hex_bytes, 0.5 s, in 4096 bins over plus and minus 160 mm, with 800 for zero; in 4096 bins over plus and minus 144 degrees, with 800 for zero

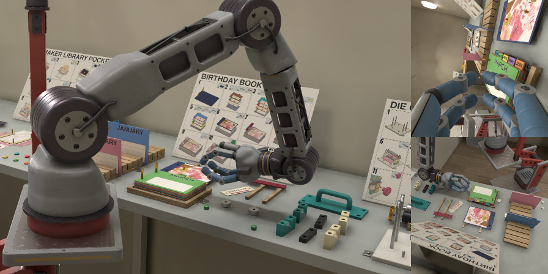R 37 456 1389, -87 19 46, 25 96 8, 5, tips 19 -11 146, 18 11 146, -18 11 147, -18 -11 146. Base. Camera 557, 2 27 96, 100 -6 0

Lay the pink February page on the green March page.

804602B4181A82D618F1B800800800800800800800800800800800800800800800
